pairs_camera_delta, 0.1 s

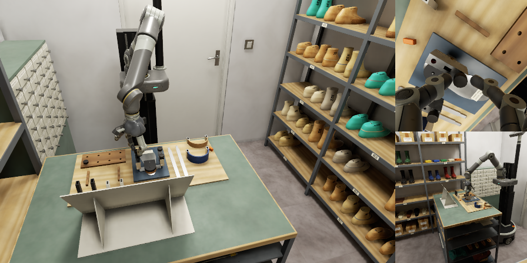R -291 85 1188, -4 84 54, -71 -41 58, 31, tips 0 -28 176, 30 125 157, 0 26 178, -30 125 157. Base. Camera 858, 4 -84 -55

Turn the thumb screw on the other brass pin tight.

position x=+0 y=-1 z=-1 rotation rx=+1.0 ry=-20.9 rz=-13.6 grip=+1 thumb thumb_x=+0 thumb_y=-1 thumb_z=+0 index index_x=+0 index_y=+0 index_z=+0 middle middle_x=+0 middle_y=-1 middle_z=+0 ring ring_x=+0 ring_y=+0 ring_z=+0 | base forward=+0 left=+0 turn_left=+0.0
